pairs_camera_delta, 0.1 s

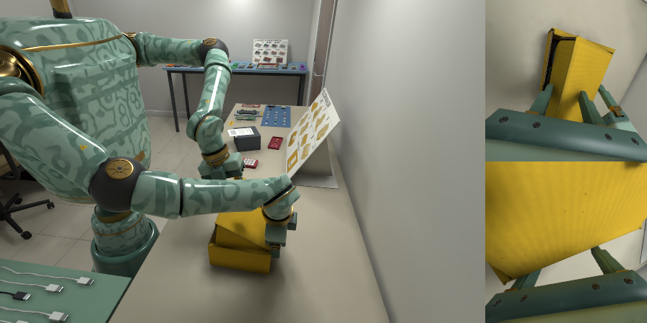R 92 197 675, 11 63 77, 17 -78 61, 90. L -25 97 706, 32 84 44, 93 -18 -32, 50. Base. Camera 1416, -1 -86 -51

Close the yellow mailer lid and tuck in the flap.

R: position x=+0 y=+0 z=+0 rotation rx=+0.0 ry=+0.1 rz=+0.0 | L: position x=-6 y=+7 z=+6 rotation rx=-0.2 ry=-0.7 rz=+0.2 grip=+10 | base forward=+0 left=+0 turn_left=+0.0
